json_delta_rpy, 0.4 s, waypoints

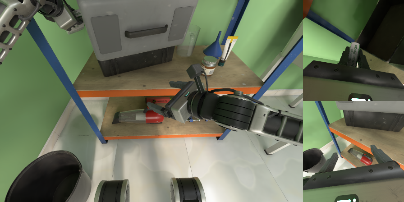R 416 -48 86, 70 58 -42, 69 -70 18, 100. L 665 255 247, 89 0 -46, -40 -49 -78, 25. Camera 120 -3 373, 68 -2 -73, -3 -100 0

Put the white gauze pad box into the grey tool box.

{"right": {"position": {"x": 0.0, "y": -0.1, "z": 0.0}}, "left": {"position": {"x": 47.9, "y": -4.0, "z": -12.4}, "rotation": {"roll": -1.0, "pitch": 0.1, "yaw": 0.0}, "grip": 0.21}}
